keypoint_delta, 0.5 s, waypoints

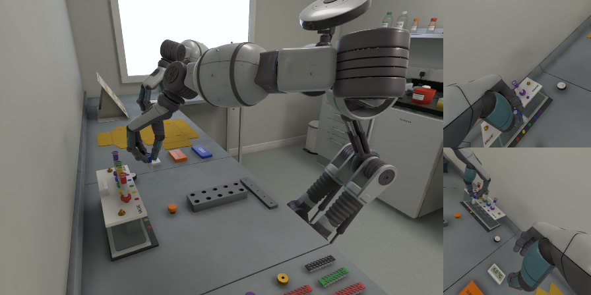R -272 299 1092, 0 100 0, -72 0 -70, 52, tips 21 22 153, 33 94 154, 9 95 154. L -219 346 733, 1 100 0, 99 -1 16, 3, tips 21 -46 153, 34 -69 155, 9 -70 154. Base. Camera 544, 0 40 92, 100 -1 0

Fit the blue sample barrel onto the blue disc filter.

R500499500497500496503500503t500500500i500501500m500499500 L407470476502499496511500497t502488496i498507498m500505498 B499500500
